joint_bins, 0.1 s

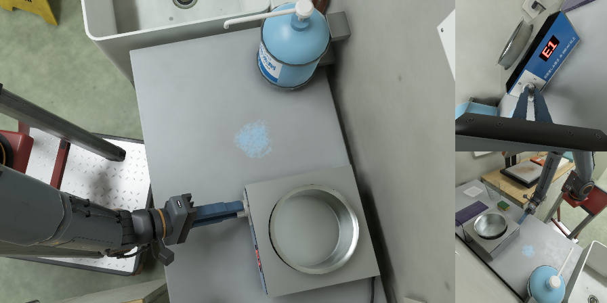R joints 17 30 141 -41 -59 -109, 625 -10 879, 85 33 -41, -20 -53 -83, 14. Torso joints 578. Camera 614 -88 1849, -3 21 -98, 99 15 0

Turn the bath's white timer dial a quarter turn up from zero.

128 129 128 127 126 149 1 128
